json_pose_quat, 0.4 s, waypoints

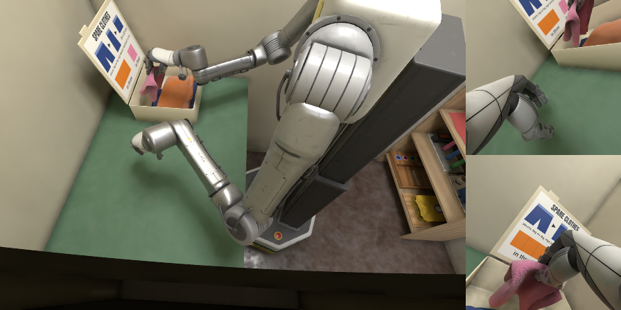R 714 -47 983, 57 9 -82, 81 12 58, 6, tips 16 35 135, 25 56 136, 6 57 137, -11 53 132. L 538 254 900, 0 0 -100, -98 17 0, 48, tips 13 -18 134, 25 -83 135, 6 -83 135, -11 -84 131. Base. Camera 112 554 1654, 17 -47 -87, -92 -39 3
{"right": {"position": [0.714, -0.047, 0.983], "rotation": [0.196, 0.621, 0.723, 0.230], "gripper": 0.006, "thumb": [0.016, 0.035, 0.135], "index": [0.025, 0.056, 0.136], "middle": [0.006, 0.057, 0.137], "ring": [-0.011, 0.053, 0.132]}, "left": {"position": [0.538, 0.254, 0.900], "rotation": [0.001, -0.643, 0.766, -0.002], "gripper": 0.048, "thumb": [0.013, -0.018, 0.134], "index": [0.025, -0.083, 0.135], "middle": [0.006, -0.083, 0.135], "ring": [-0.011, -0.084, 0.131]}, "base": [0.000, 0.000, 0.000]}

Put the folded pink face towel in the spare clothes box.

{"right": {"position": [0.719, -0.048, 0.964], "rotation": [0.199, 0.616, 0.725, 0.235], "gripper": 0.000, "thumb": [0.021, 0.073, 0.119], "index": [0.021, 0.035, 0.126], "middle": [0.006, 0.044, 0.130], "ring": [-0.011, 0.052, 0.131]}, "left": {"gripper": 0.049, "thumb": [0.013, -0.018, 0.135], "index": [0.025, -0.083, 0.136], "middle": [0.006, -0.084, 0.136]}}
